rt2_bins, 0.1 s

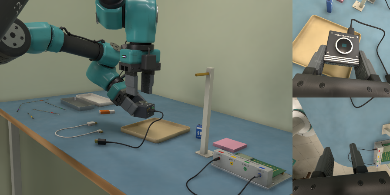R 607 -199 1001, 0 -1 -100, 90 -43 0, 36. L 826 -74 889, 1 -82 -57, -100 -1 0, 60. Camera -148 -612 1173, 87 45 -22, 47 -88 4

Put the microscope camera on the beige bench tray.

0 128 128 128 128 128 128 158 132 123 121 128 128 137 120
